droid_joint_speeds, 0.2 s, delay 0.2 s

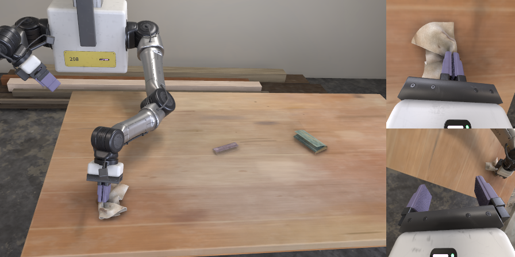R joints 77 36 -51 111 106 -89 132, 459 -83 1008, -7 60 -80, 84 47 27, 94. L joints 66 9 -50 56 -141 76 23, 753 98 781, 47 -9 -88, -18 -98 0, 3. Torso joints 159. Camera 1562 211 1584, -82 14 -56, 12 99 8

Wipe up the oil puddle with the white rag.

[0.01, -0.01, 0.00, -0.02, 0.00, 0.00, -0.01, 0.00, 0.11, -0.11, 0.00, -0.34, 0.03, -0.13, -0.14, 1.00, 0.000]
